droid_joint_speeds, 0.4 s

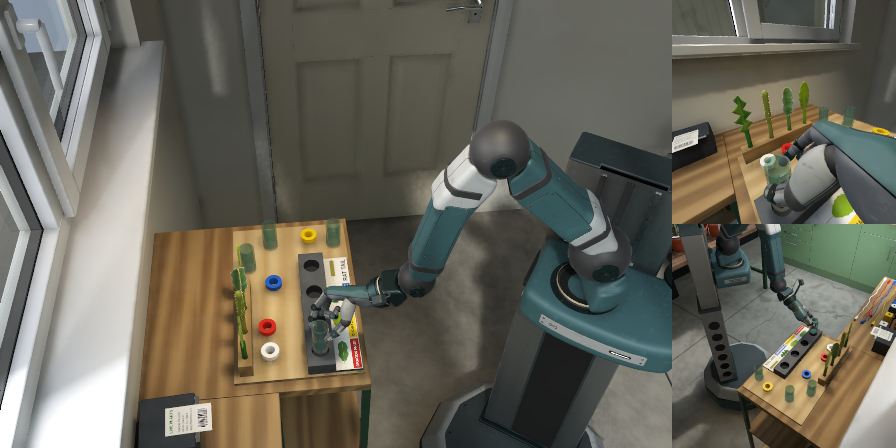R joints 61 36 132 -44 60, 348 -449 112, 69 -19 -70, -26 -97 0, 18, tips 15 24 124, 15 70 125, 6 45 63. Torso joints 710. Base. Camera 1089 18 1358, -60 -35 -72, -50 87 0

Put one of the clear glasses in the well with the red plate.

[0.00, 0.11, -0.05, -0.03, -0.05, 0.98, 0.000, 0.000, 0.000, 0.000, 0.000, 0.000, 0.000, 0.000, 0.000, 0.000, 0.000, 0.000, 0.000]
